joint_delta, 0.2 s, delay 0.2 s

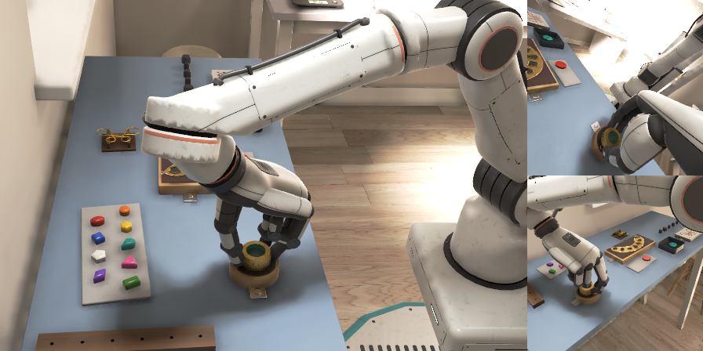R joints -23 28 76 -64 147 114, 518 152 48, 0 -1 -100, -87 -50 1, 37, tips 21 36 176, 34 94 178, 9 95 178, -15 61 80, -31 60 72. Torso joints 292. Base. Camera 596 865 684, -9 -81 -57, -100 6 8

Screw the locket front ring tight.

R594497505770425897485t504539487i497480494m499480492r500500500l501500500 B500500500
